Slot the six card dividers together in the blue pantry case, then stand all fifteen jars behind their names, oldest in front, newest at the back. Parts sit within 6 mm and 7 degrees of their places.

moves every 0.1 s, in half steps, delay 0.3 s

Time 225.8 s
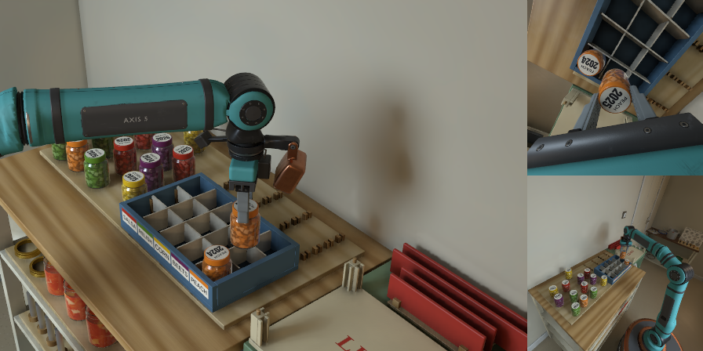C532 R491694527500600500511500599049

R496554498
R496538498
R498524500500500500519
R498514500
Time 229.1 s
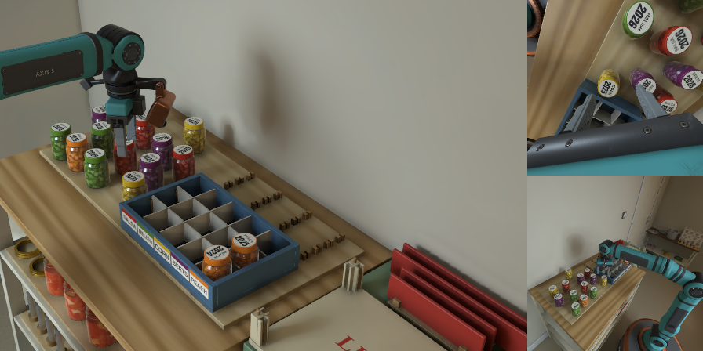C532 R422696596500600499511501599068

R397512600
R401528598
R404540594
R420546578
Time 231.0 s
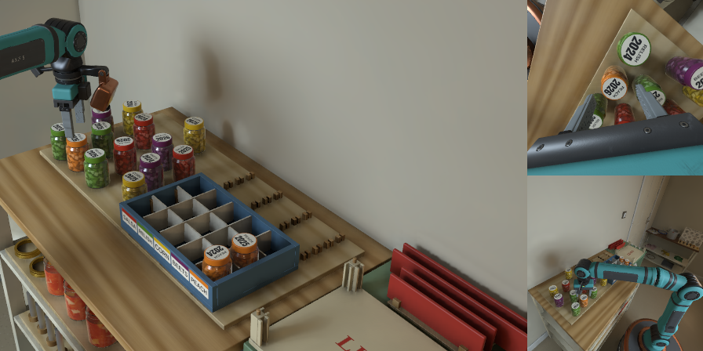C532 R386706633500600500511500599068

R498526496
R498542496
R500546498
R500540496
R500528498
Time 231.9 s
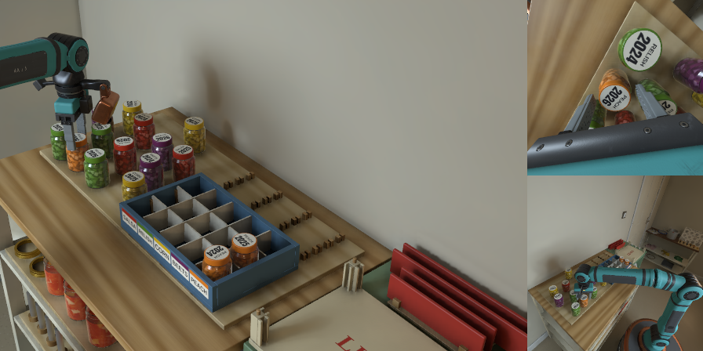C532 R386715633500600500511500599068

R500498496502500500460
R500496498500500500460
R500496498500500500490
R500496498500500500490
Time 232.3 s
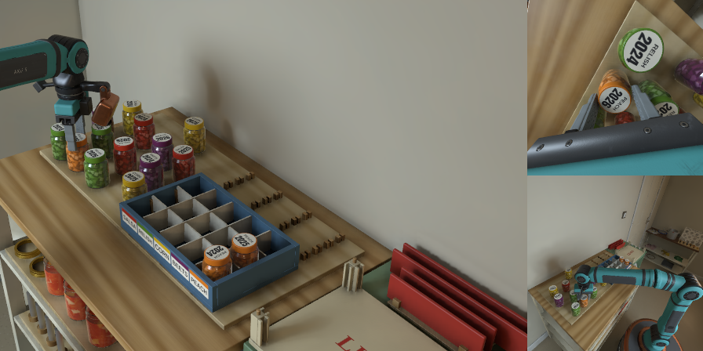C532 R386716633500600500511500599050

R498498498500500500490
hold
hold
hold
hold
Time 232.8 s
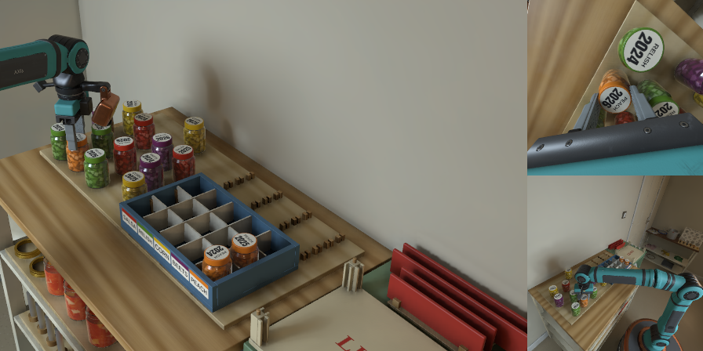C532 R386716633500600500511500599050

R500474498
R500448498
R503410494
R509384487
R525374475
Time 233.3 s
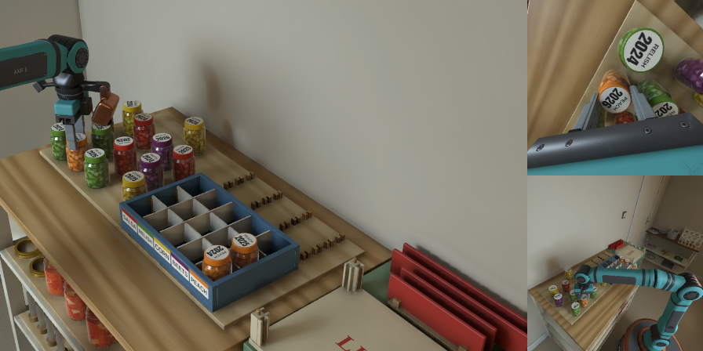C532 R386716633500600500511500599050

R546382459
R570412440
R590444423
R601472414
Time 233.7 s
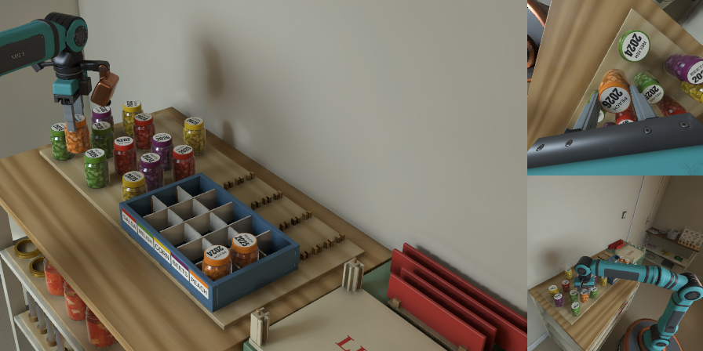C532 R387700631500600500511500599050

R607486411
R608494409500500498500
R608496409
R608496407
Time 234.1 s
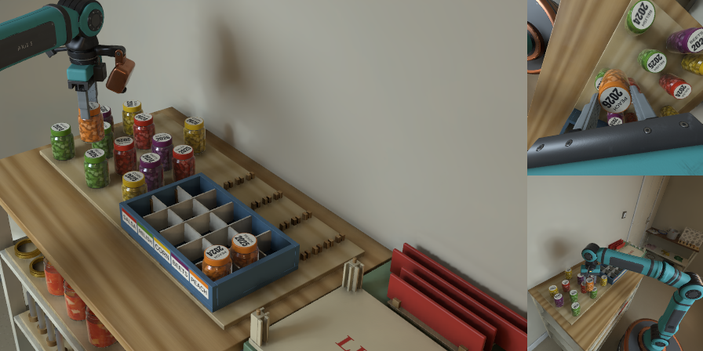C532 R400689621499600500511500599050

R608496407
R610496407
R610496407
R610496409
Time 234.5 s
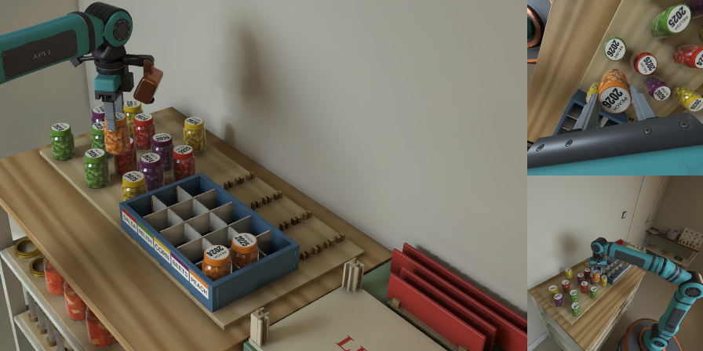C532 R418688607500600500511500599050

R608496409
R608498409
R608498407
R610498407
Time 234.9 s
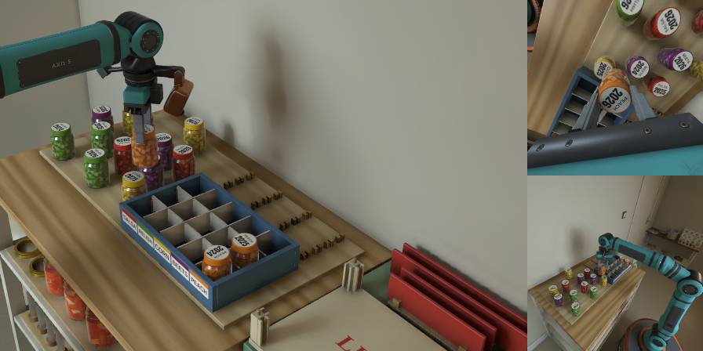C532 R436688592500600500511500599050

R610498407
R610498407
R610498409
R610498409
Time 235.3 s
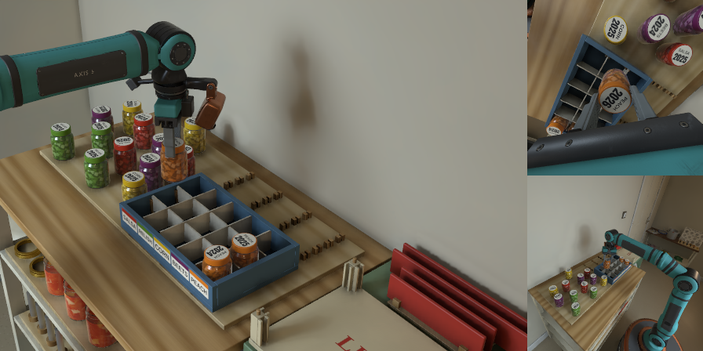C532 R452688579500600500511500599050

R610498409
R608498409
R608496409
R610498409
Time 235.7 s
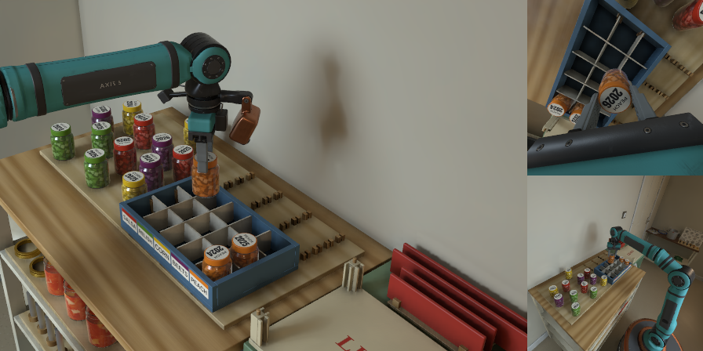C532 R472688563500600500511500599050

R607498411
R592498423
R572498439
R544496463
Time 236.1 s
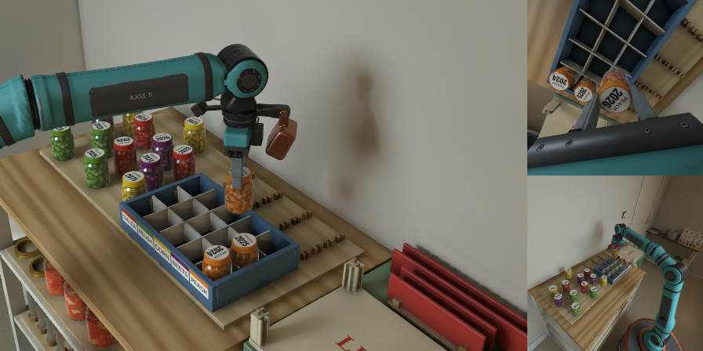C532 R490688548500600500511500599050

hold
R505496493
hold
hold
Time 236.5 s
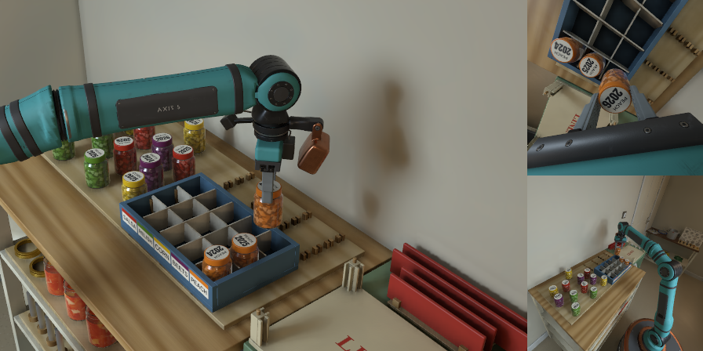C532 R503689537500600500511500599050

hold
hold
hold
R496496502
hold
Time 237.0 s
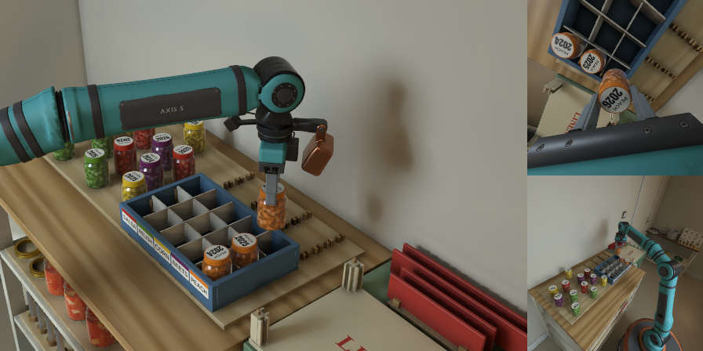C532 R504689537500600500511500599050

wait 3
R498516500
R498536500
R498562500
R496578500
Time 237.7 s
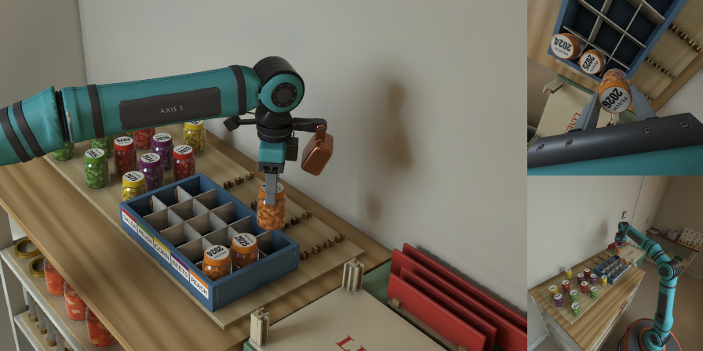C532 R504689537500600500511500599050

R496584500
R496580498
R498566498
R498552498
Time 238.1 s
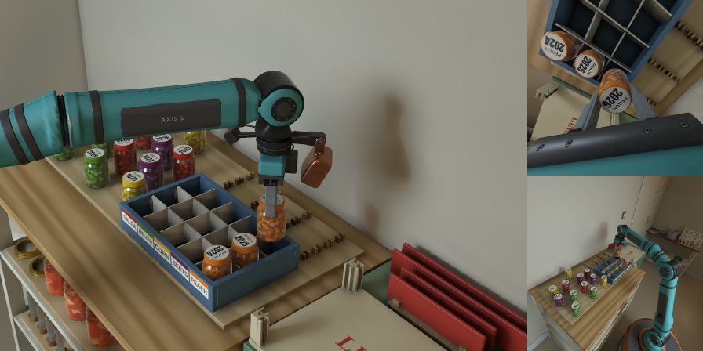C532 R504697537500600500511500599049

R498536500
R498526500500500500519
R498512500
hold
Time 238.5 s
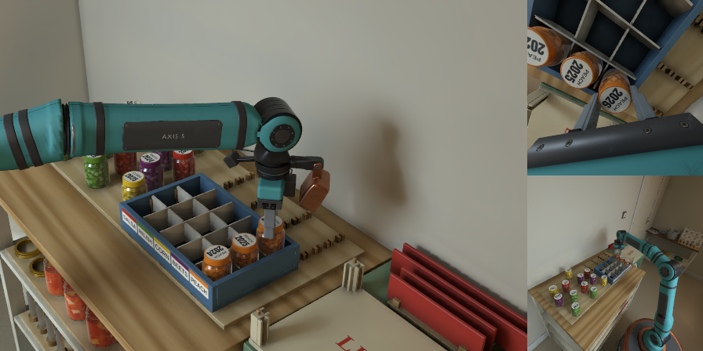C532 R504710537500600500511500599049

hold
hold
hold
R498476500
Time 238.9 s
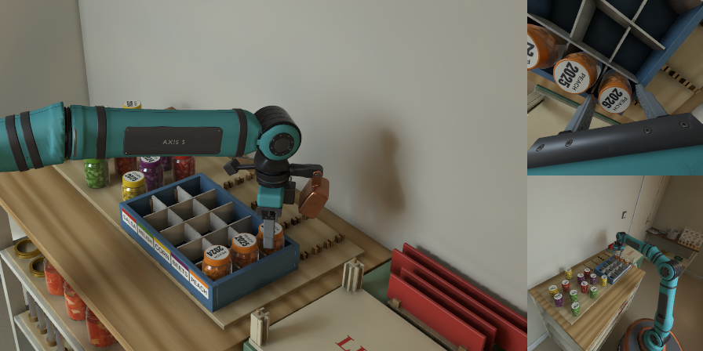C532 R504713537500600500511500599068

R496450502
R485420512
R473404527
R446418553
R424442577
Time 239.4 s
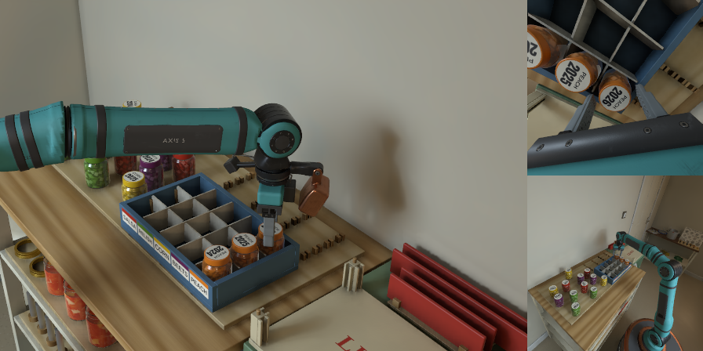C532 R504711537500600500511500599068

R410468593
R403482600
R399492602
R399496602
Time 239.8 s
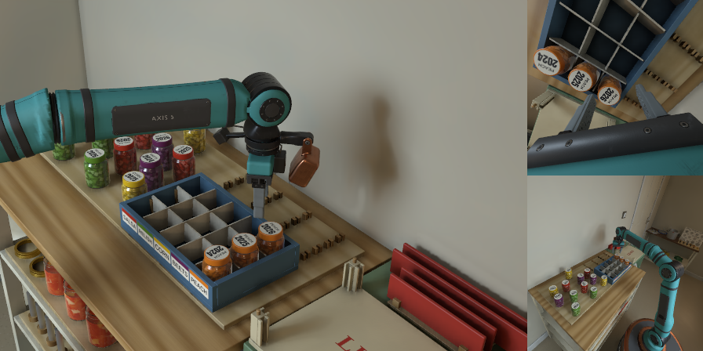C532 R497698544500600500511500599068

R399498602
R399498602
R399498602
R399496602
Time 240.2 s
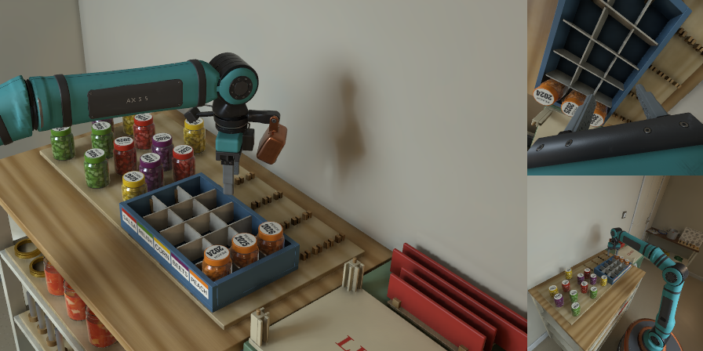C532 R481696561500600499511501599068

R399498602
R399498602
R399504602
R401512602
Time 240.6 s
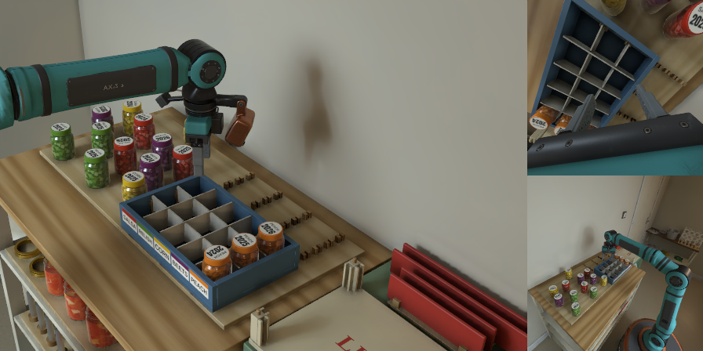C532 R465696577500600499511501599068

R405528599
R408540593
R424546575
R442544557
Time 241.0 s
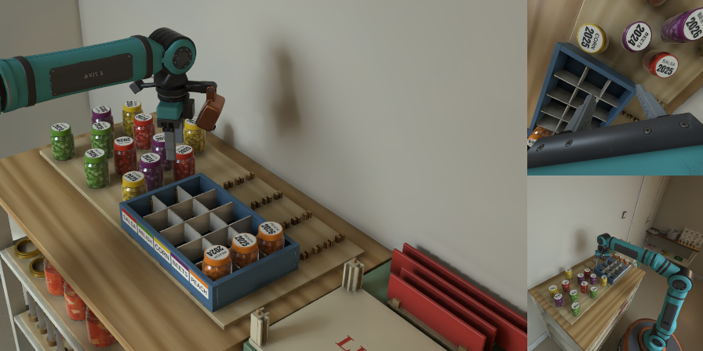C532 R449697594500600499511501599068

R465530532
hold
hold
hold
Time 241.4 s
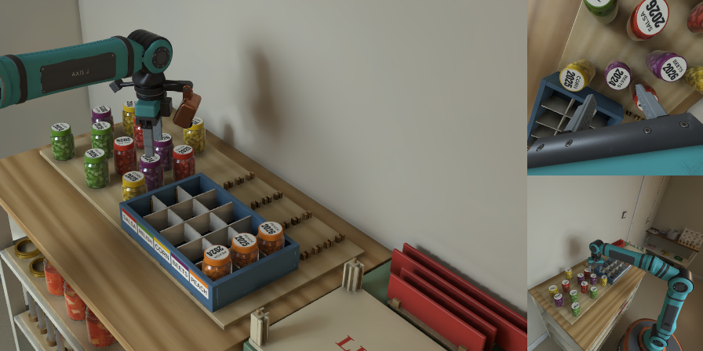C532 R436704608500600499511501599068

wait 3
R500496496
hold
hold
R500512496
R500526496
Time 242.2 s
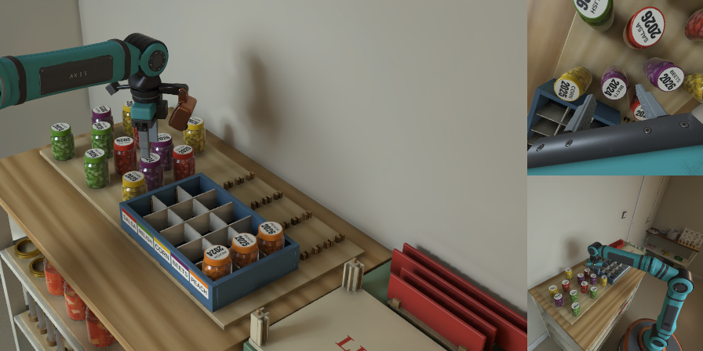C532 R434706610500600500511500599068

R498542496
R498548496
R498542498
R500528498
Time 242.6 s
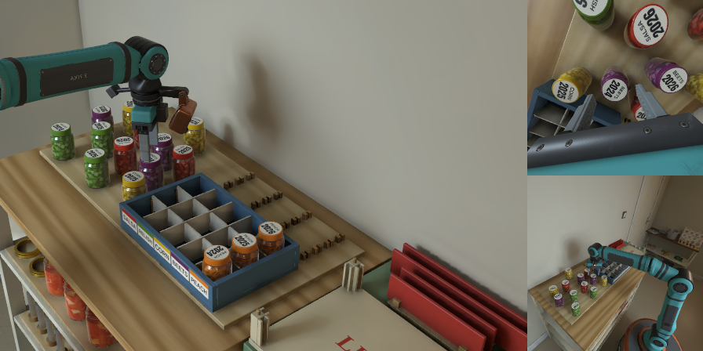C532 R434709610500600500511500599068

R500514498
hold
hold
R498498498502500500460
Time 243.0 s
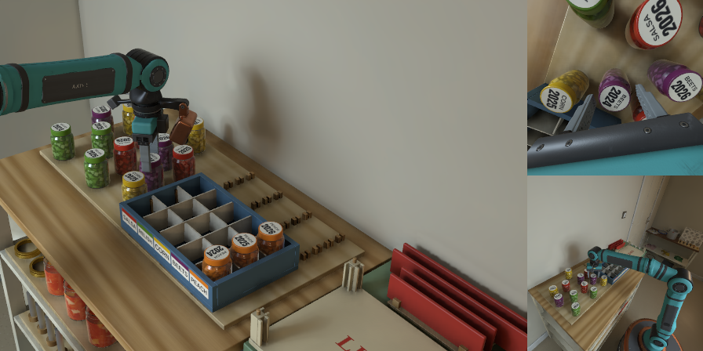C532 R434715610500600500511500599068

R498498498502500500460
R498498498500500500460
R500498498500500500490
R500498498500500500490
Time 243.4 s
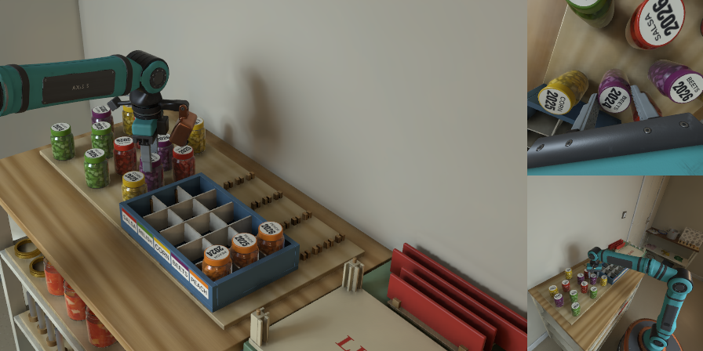C532 R434716610500600500511500599050

R500498498500500500490
hold
hold
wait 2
R500474496
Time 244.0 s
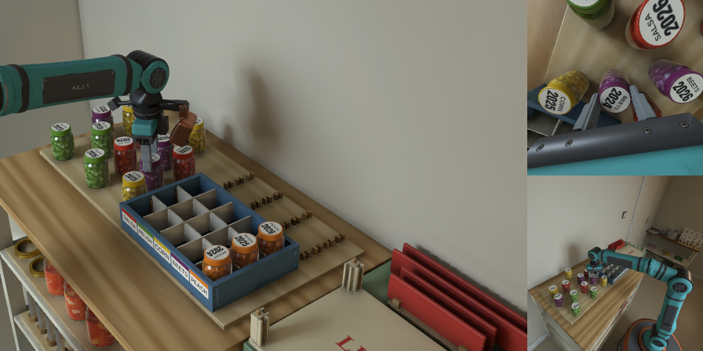C532 R434716610500600500511500599050

R500448496
R501408490
R506380479
R515370458
R526380433
R537414405
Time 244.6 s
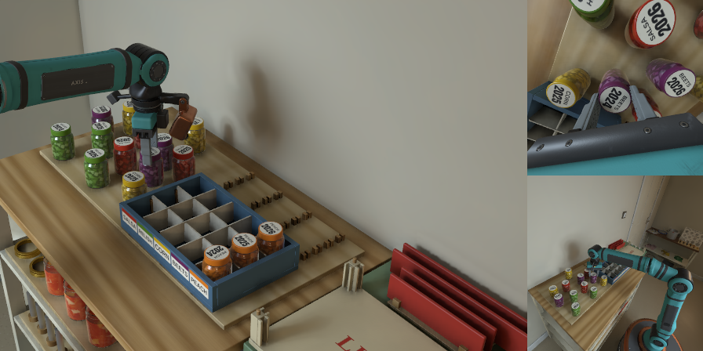C532 R434710610500600500511500599050

R547446384
R552474371
R553488365
R553494363
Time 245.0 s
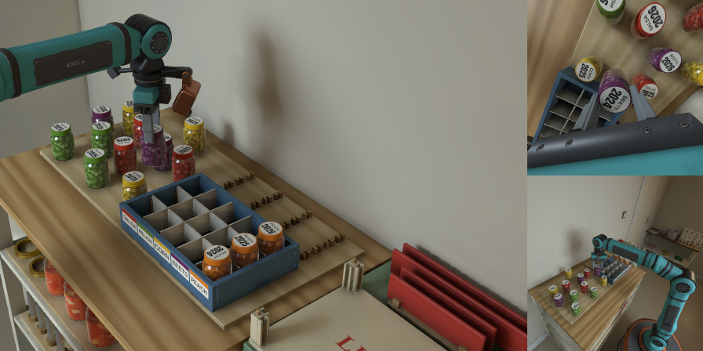C532 R438691601500600500511500599050

R554496361
R555498361
R556496361
R556498361
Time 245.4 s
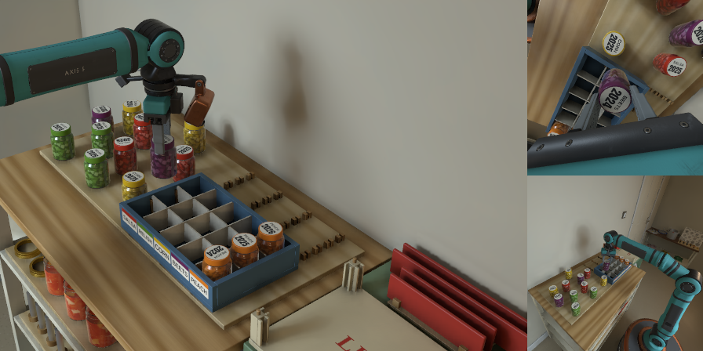C532 R447688580500600500511500599050

R557498363
R555498363
R553496365
R545496382
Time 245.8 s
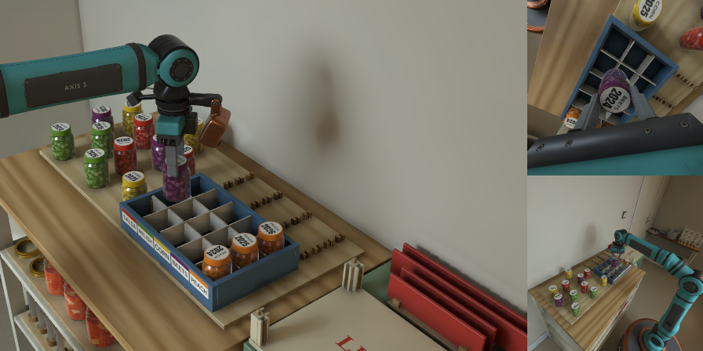C532 R456688558500600500511500599050

R536496407
R522498443
R511498471
hold
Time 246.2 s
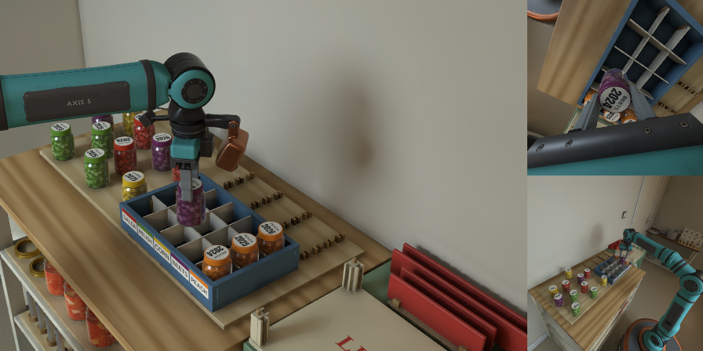C532 R465688536500600500511500599050

hold
hold
R498496500
hold
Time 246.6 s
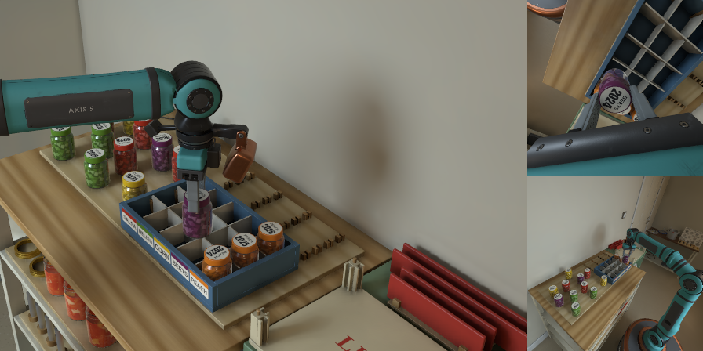C532 R468688529500600500511500599050

hold
R496496502
hold
hold
R498496500
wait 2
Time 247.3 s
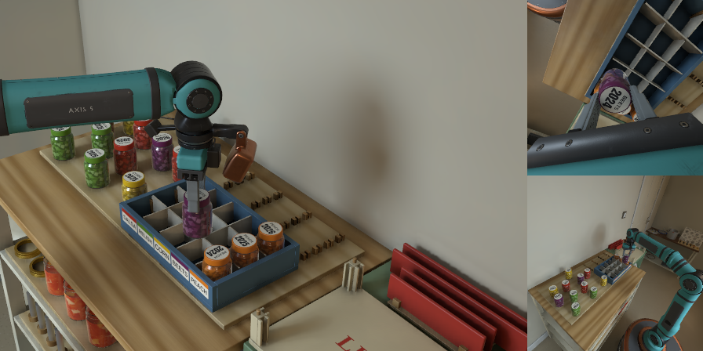C532 R468688529500600500511500599050

R498516500
R498538500
R498562500
R498578498
R498582498
R498580498
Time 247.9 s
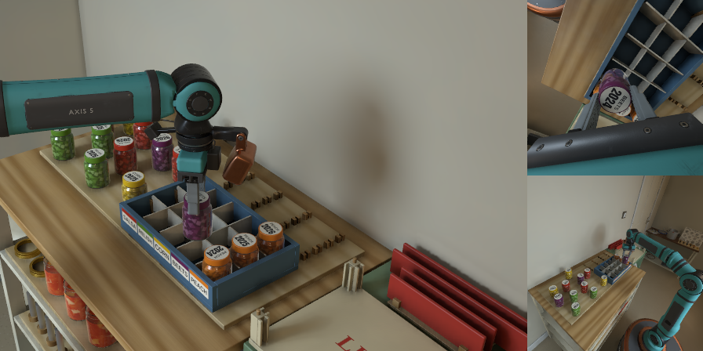C532 R468691529500600500511500599050

R496568500
R496554500
R498538500
R498526498500500500519
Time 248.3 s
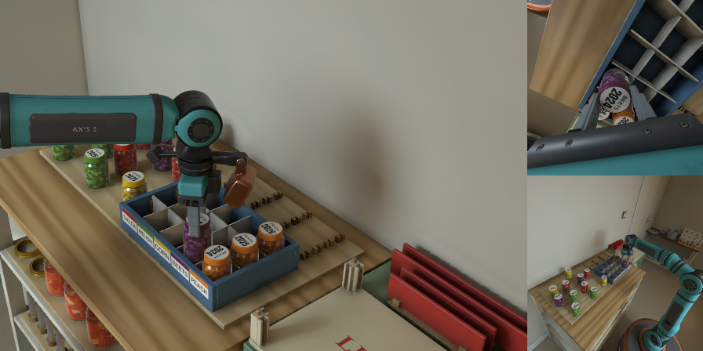C532 R468704529500600500511500599050

hold
hold
hold
R498500500
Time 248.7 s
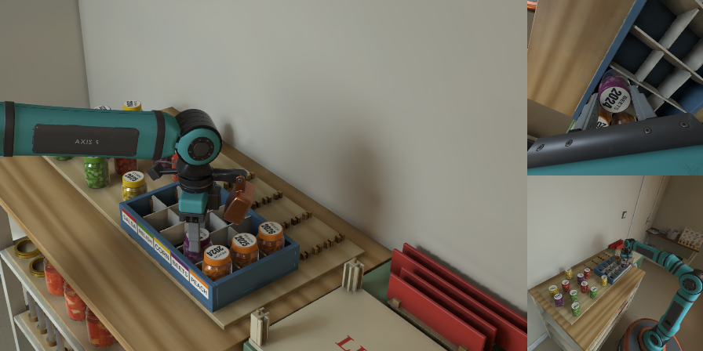C532 R468712529500600500511500599051

hold
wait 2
R498474500
R498450502
R491416513
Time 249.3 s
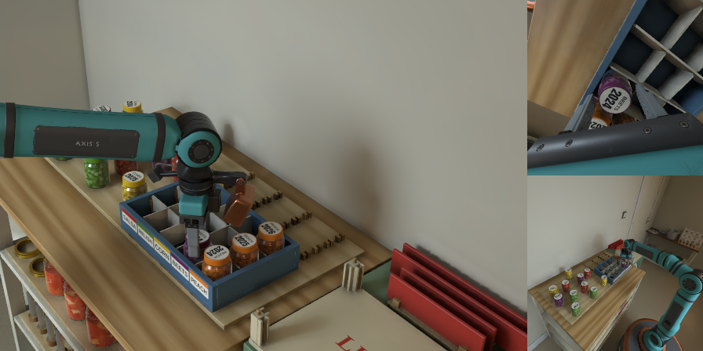C532 R468713529500600500511500599069

R481402530
R465416562
R448444592
R439472616
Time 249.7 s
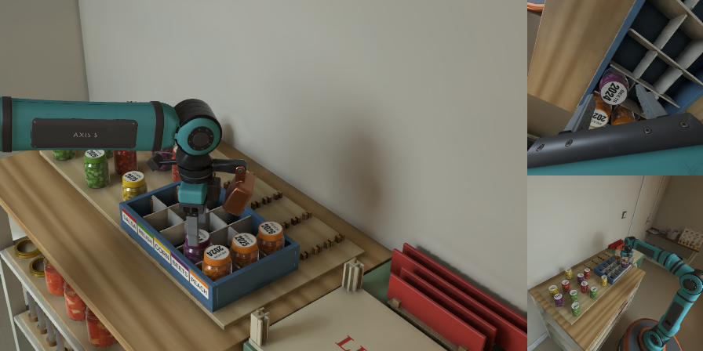C532 R467705530500600500511500599069

R434486624
R432494629502500500500
R430498629
R430498629
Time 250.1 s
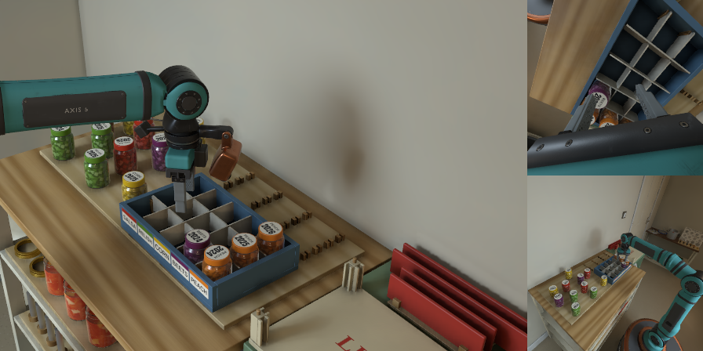C532 R460696545500600499511501599069

R430498629
R432498629
R432500629
R432500629
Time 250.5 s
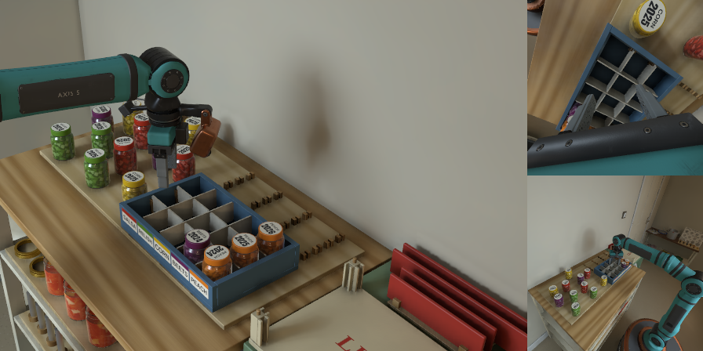C532 R449696566500600500511500599069

R430500629
R430498629
R430498629
R432498627
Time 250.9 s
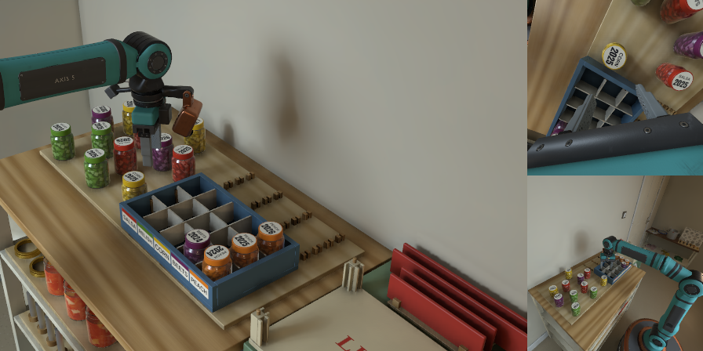C532 R438696587501600500511500599069

R432498627
R432500627
R432498627
R432500629
